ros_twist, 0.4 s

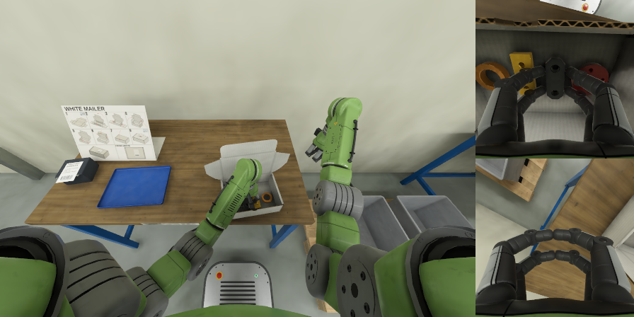R 561 -356 160, 1 0 -100, -55 83 0, 0, tips 18 -8 130, 18 5 130, -18 7 130, -18 -7 130. L 415 -39 20, 0 0 -100, -17 99 0, 31, tips 18 24 147, 18 -23 146, -18 -22 146, -18 25 146. Base. Head 0 52. Camera 109 -1 729, 61 0 -79, 0 -100 0

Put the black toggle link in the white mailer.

right_twist: {linear: {x: 0.000, y: 0.000, z: 0.000}, angular: {x: 0.00, y: 0.00, z: 0.00}}
right_gripper: {position: 0.000}
right_thumb: {thumb_x: 0.000, thumb_y: 0.000, thumb_z: 0.000}
right_index: {index_x: 0.000, index_y: 0.000, index_z: 0.000}
right_middle: {middle_x: 0.000, middle_y: 0.000, middle_z: 0.000}
right_ring: {ring_x: 0.000, ring_y: 0.000, ring_z: 0.000}
left_twist: {linear: {x: 0.000, y: 0.001, z: 0.032}, angular: {x: 0.00, y: 0.00, z: 0.00}}
left_gripper: {position: 0.036}
left_thumb: {thumb_x: 0.000, thumb_y: 0.000, thumb_z: 0.000}
left_index: {index_x: 0.000, index_y: -0.003, index_z: -0.001}
left_middle: {middle_x: 0.000, middle_y: -0.003, middle_z: 0.000}
left_ring: {ring_x: 0.000, ring_y: 0.000, ring_z: 0.000}
cmd_vel: {linear: {x: 0.000, y: 0.000}, angular: {z: 0.000}}
head: {pan: 0.00, tilt: 0.00}
